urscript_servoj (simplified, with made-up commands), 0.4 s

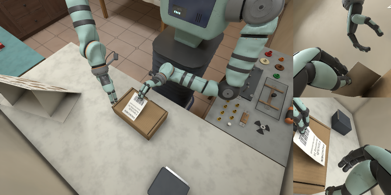R joints 112 44 -134 99 -18 3 128, 507 -94 162, 4 0 -100, 53 85 2, 42, tips 13 12 104, 17 67 105, 3 67 105. L joints 32 21 -77 104 -36 -100 123, 427 0 131, 86 -3 -50, -50 2 -86, 0, tips 13 -37 104, 18 -45 105, 3 -44 105. Torso joints 306. Base. Camera 660 216 684, -39 -31 -87, -59 80 -2
right: servoj([1.9604, 0.7740, -2.3321, 1.7263, -0.3103, 0.0446, 2.2402])
right: rq_move(121)
right: set_thumb([0.013, 0.012, 0.104])
right: set_index([0.017, 0.067, 0.105])
right: set_middle([0.003, 0.067, 0.105])
left: servoj([0.5512, 0.3588, -1.3481, 1.8186, -0.6210, -1.7479, 2.1490])
left: rq_move(255)
left: set_thumb([0.013, -0.037, 0.104])
left: set_index([0.018, -0.045, 0.105])
left: set_middle([0.003, -0.044, 0.105])
set_torso([0.306])
set_base([0.000, 0.000, 0.0000])

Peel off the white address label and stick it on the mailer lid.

right: servoj([1.9703, 0.5437, -2.3472, 1.7012, -0.1673, -0.1169, 2.3410])
right: rq_move(120)
right: set_thumb([0.013, 0.012, 0.105])
left: servoj([0.5175, 0.3489, -1.3528, 1.8000, -0.5908, -1.7326, 2.1484])
left: set_thumb([0.014, -0.051, 0.098])
left: set_index([0.017, -0.034, 0.100])
left: set_middle([0.004, -0.038, 0.102])
set_base([0.000, 0.000, -0.0003])
